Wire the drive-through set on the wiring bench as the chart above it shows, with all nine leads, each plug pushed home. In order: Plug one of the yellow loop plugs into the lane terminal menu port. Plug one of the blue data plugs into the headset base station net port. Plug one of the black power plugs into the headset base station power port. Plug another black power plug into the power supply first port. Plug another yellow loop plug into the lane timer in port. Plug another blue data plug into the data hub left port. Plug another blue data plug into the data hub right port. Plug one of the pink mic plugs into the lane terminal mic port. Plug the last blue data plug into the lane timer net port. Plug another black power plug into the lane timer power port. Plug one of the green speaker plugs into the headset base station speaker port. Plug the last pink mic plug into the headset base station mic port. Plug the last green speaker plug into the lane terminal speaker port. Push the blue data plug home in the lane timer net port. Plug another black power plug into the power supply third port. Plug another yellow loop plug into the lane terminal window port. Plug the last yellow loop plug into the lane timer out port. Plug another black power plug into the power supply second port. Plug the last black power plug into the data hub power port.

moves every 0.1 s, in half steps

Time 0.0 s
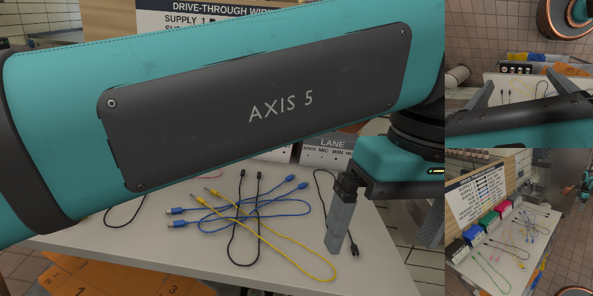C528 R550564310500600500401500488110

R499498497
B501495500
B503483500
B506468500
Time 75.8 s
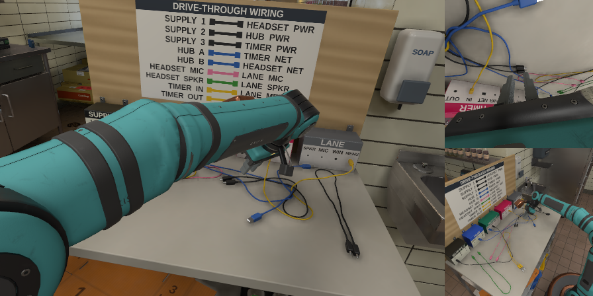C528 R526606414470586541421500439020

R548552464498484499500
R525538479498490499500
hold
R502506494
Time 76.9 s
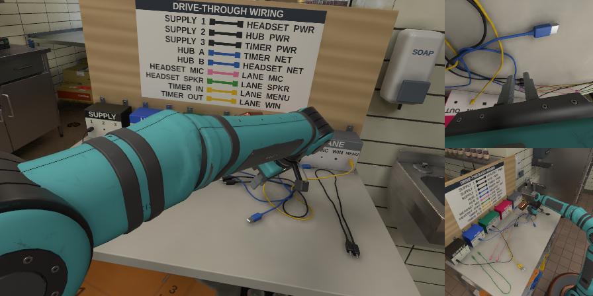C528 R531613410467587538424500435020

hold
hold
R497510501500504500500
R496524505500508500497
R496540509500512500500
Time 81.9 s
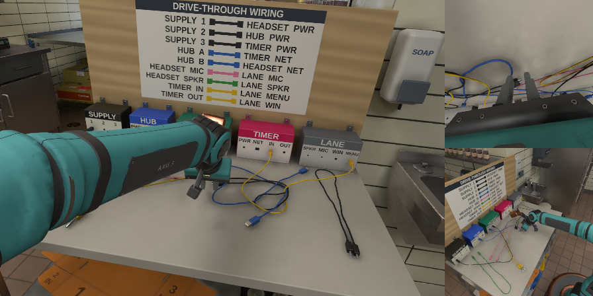C528 R500618414506586550401500511023

R587460541503526499500
R602466547503532499500
R608472549503534499500
R609472550503534499503
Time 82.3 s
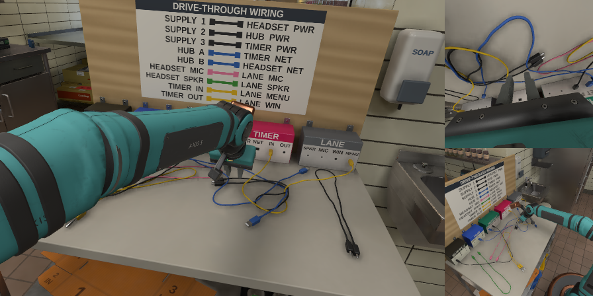C528 R519612423515586549405500530023

R609474552503534497500
R609474552503534497500
R609474552503534497500
R609472552503534497500
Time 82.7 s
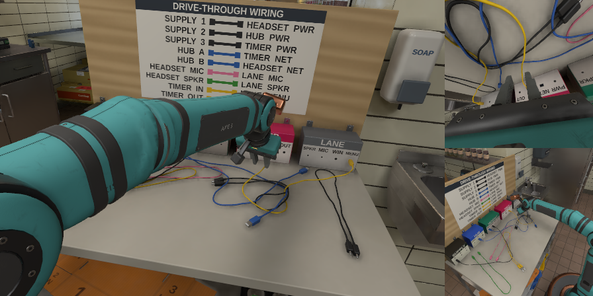C528 R539608433526585546413500550026

R609472552503534497500
R609474550503534497503
R609480550504534495500
R607490551504534495503
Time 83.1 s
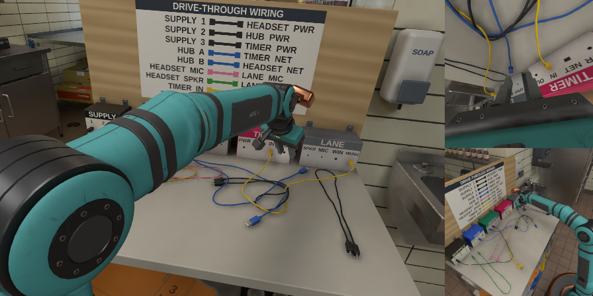C528 R559604442536584541426500567030

R598512546503532497500
R585534541503528497500
R560542527501520496500
R534538517501512496500
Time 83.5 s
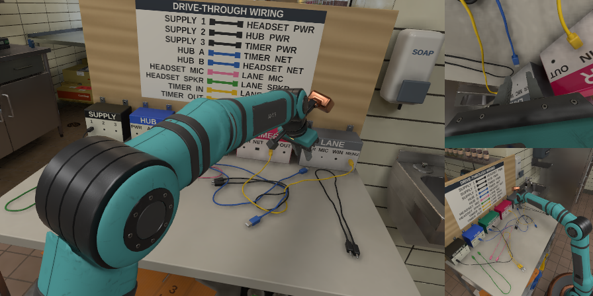C528 R574610450543583535438500578030

R513522505501506498500
hold
hold
hold
R500510500501500498500
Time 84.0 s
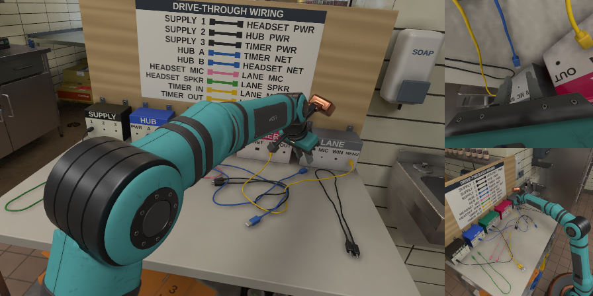C528 R575613450544583535439500579030

R500524500501502498497
R502540501501504496500
R503546499503504497500
R503542499503504497500
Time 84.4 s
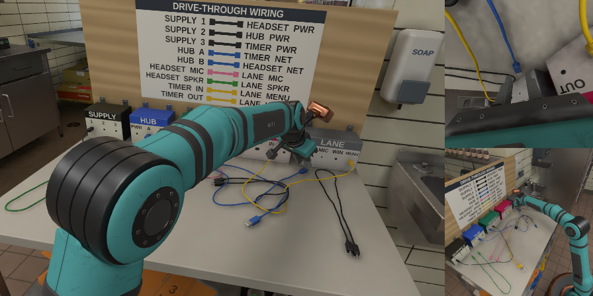C528 R576619451546582534440500580027

R501532498
R501518498501502498500
R499506497
hold
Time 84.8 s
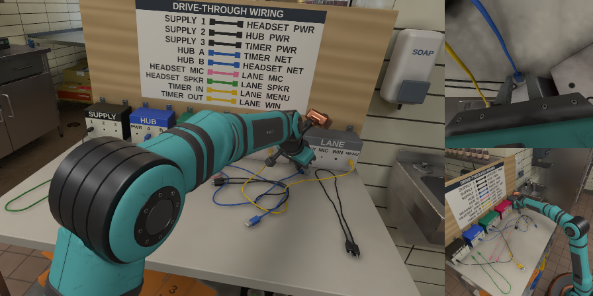C528 R576624451548581534442500581027

hold
R499496497500500500473
hold
hold
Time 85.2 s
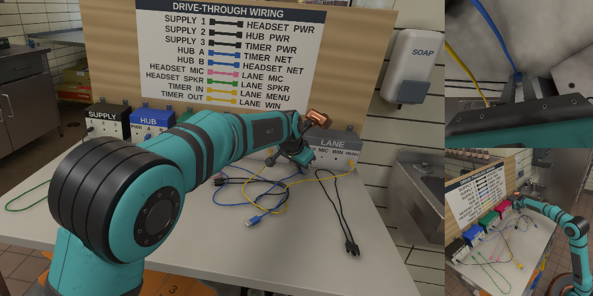C528 R576624450548581534442500581015

hold
R498496499
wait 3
R487484489
R475466482500498500500
R468430484500496500500
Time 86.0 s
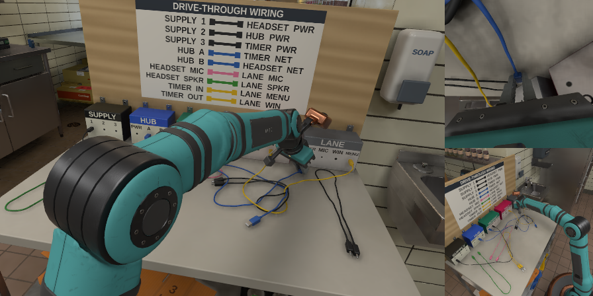C528 R574622449548581535441500581015

R469404492500492500500
R452396501500490500500
R430406506500486500500
R400436509500482500500
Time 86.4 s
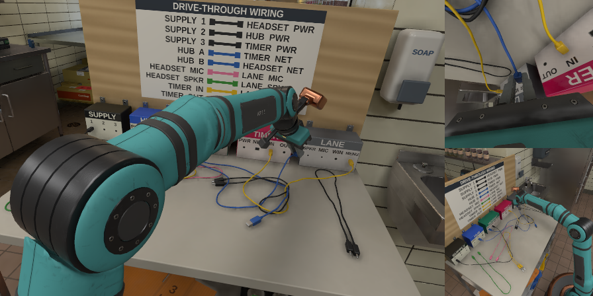C528 R566605449546581537437500577015

R380464512500478500500
R371488513500478500500
R367494514502478501500
R367498514502478501500
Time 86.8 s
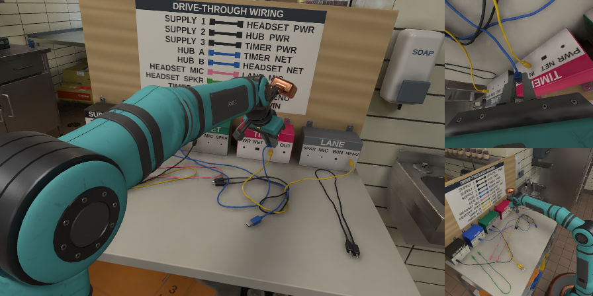C528 R544601452541581543427501568015

R367498514499478502500
R368498515499478502500
R368498515499478502500
R367496514502478501500
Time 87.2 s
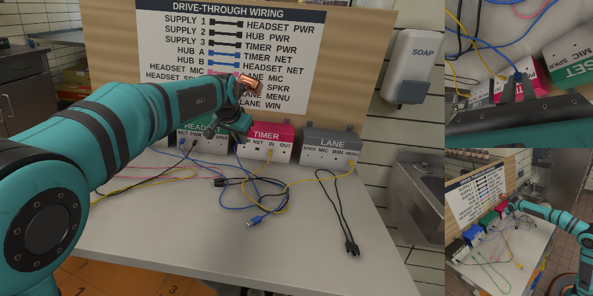C528 R520602455534581548418501557015

R367496514502478501500
R367496514500478500500
R367498514499478502500
R367496514499478502500
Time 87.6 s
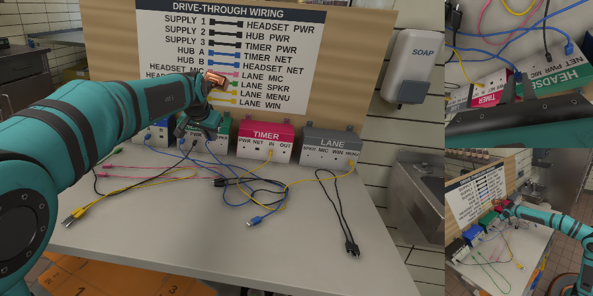C528 R496602458528581552411501546015

R367496514501478503500
R367498514499476502500
R368500515500476500500
R369504519500478500500
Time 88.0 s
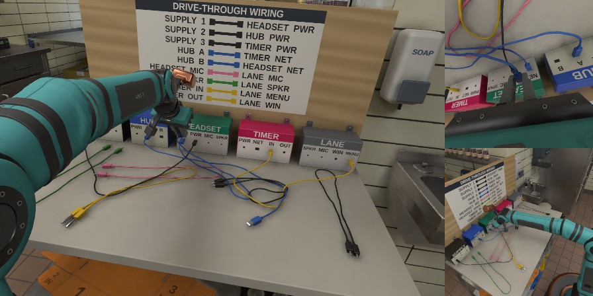C528 R472601461520581555405501532015

R376514524501478503500
R402538540501478503500
R436560551499480502500
R470564551500486500500
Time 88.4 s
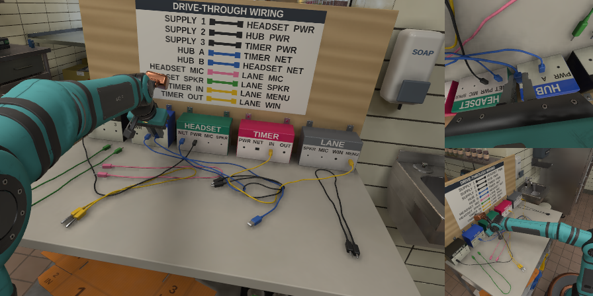C528 R453608468512581558402501519015

R492550538
R499526519
hold
hold
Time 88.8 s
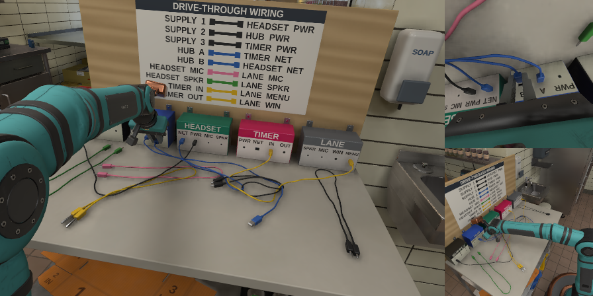C528 R452615473510581558401501516015

hold
hold
hold
R501496498
hold
hold
R501498498
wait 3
R500496500
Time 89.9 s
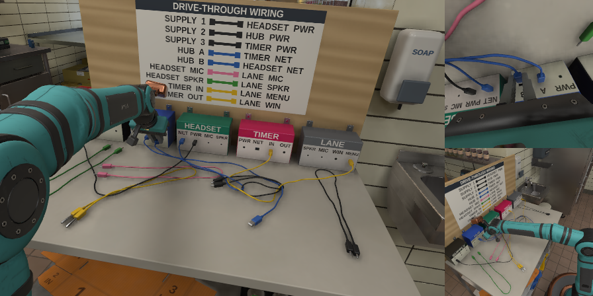C528 R452615473510581558401501516015

R500494504499498502500
R501494509
R503496510
R503496510
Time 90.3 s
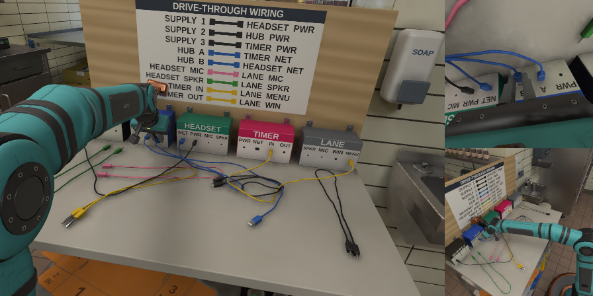C528 R452615475509581558401500515015

R501496509
R500496511
R501498513
R501498513
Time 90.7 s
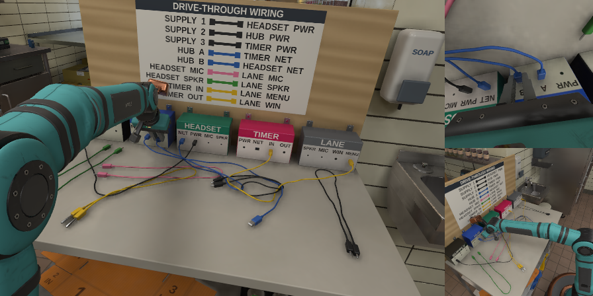C528 R453614476509582557401500515015

R503498516
R503498516
R501498520504500500500
R502498522
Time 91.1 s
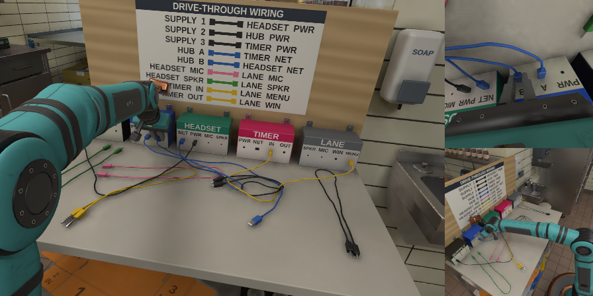C528 R453614478509582556401500516015

R503498525
R501498498500500500500
R500498500503500499500
R500498500504500500500
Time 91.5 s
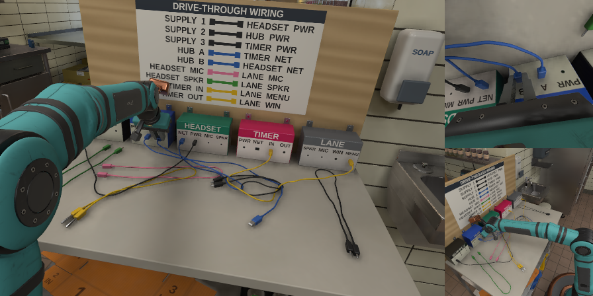C528 R453614478509582557401500516015

R500498500
hold
hold
R499496497503500499500
R500496496
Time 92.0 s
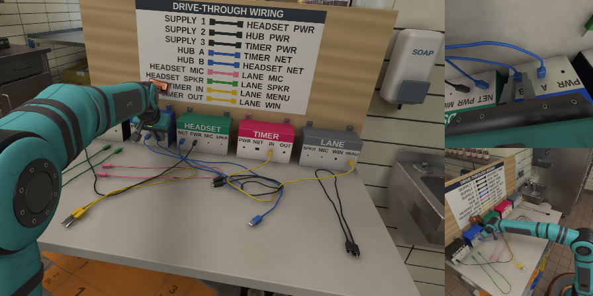C528 R453614478509581557401500516015

hold
hold
R500496496500500500511
hold
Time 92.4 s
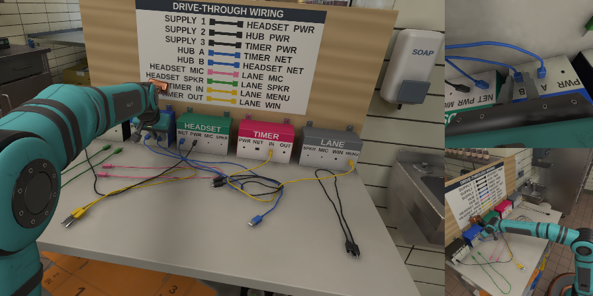C528 R453614478509581558401500515026

hold
R498498499
R498488495
R498470489
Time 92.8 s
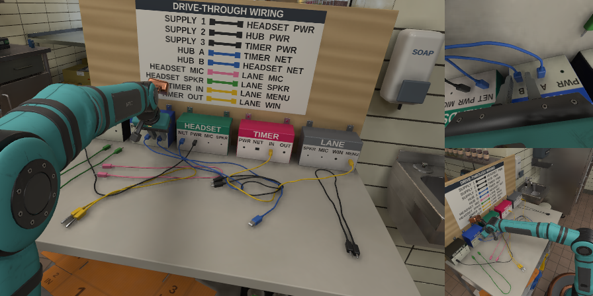C528 R453613477509581558401500515026

R493444474502496501500
R487420461500486500500
R476422455500470500500
R466446455498452499500
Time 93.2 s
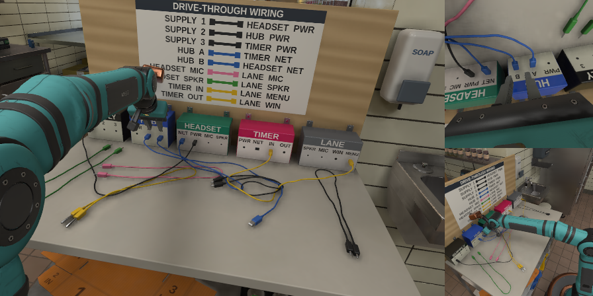C528 R450601471502581559400500504026

R460478459496440500500
R457494460496436500500
R457498462496434500500
R457498462496432500500
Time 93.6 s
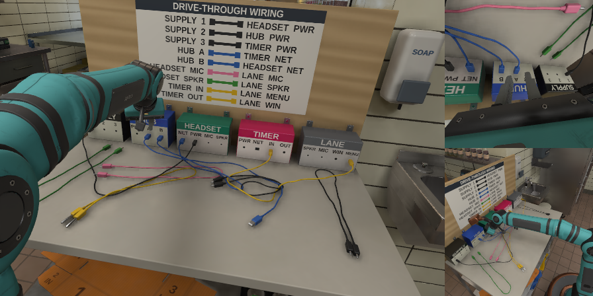C528 R442600464480583553407501464026

R455498462496432499500
R455500460496432499500
R455500460496434499500
R457500460496434499500
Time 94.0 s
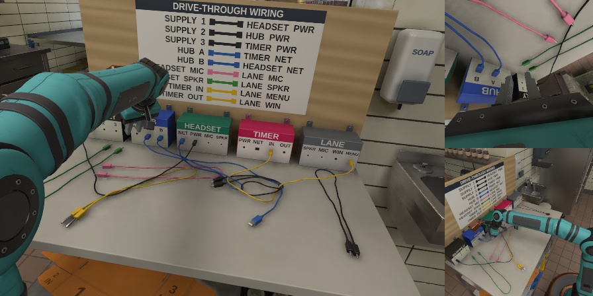C528 R434600457462584539430501429026

R457500462496432499500
R457502460496432499500
R457506460496432499500
R455510460497434497500
